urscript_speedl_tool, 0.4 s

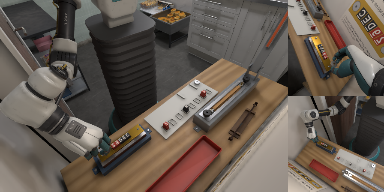R -172 438 207, -1 100 0, 96 1 -28, 20, tips 15 31 124, 24 67 125, 6 64 126, -10 43 56, -22 42 51. Base. Camera 551, -6 73 68, 100 8 0

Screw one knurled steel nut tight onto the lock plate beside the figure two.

speedl(in_tool([-0.007, 0.001, 0.063, -0.02, 0.00, 0.00]), a=5)
rq_move(242)
set_thumb([0.000, 0.000, 0.000])
set_index([0.000, 0.000, 0.000])
set_middle([0.000, 0.000, 0.000])
set_ring([0.000, 0.000, 0.000])
set_little([0.000, 0.000, 0.000])
set_base([0.000, 0.000, 0.000])
